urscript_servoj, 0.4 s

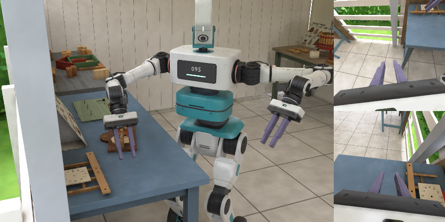R joints 79 20 -69 63 -101 62 -9, 693 -35 91, 42 47 -78, 74 -67 0, 39. L joints 84 107 -77 119 -77 55 -13, 432 434 141, 61 -25 -75, -39 -92 0, 30. Torso joints 287. Base. Camera 1773 743 784, -81 -45 -36, -48 88 -1
servoj([1.3825, 0.3462, -1.2003, 1.0979, -1.7702, 1.0831, -0.1550]) # right
rq_move(178) # right
servoj([1.4726, 1.8645, -1.3453, 2.0694, -1.3353, 0.9659, -0.2231]) # left
rq_move(195) # left
set_torso([0.287])
set_base([0.000, 0.000, 0.0000])

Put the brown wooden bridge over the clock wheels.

servoj([1.3357, 0.4030, -1.1128, 0.9082, -1.6334, 1.0424, -0.4990]) # right
servoj([1.4723, 1.8640, -1.3453, 2.0692, -1.3364, 0.9660, -0.2222]) # left
set_base([0.000, 0.000, 0.0002])
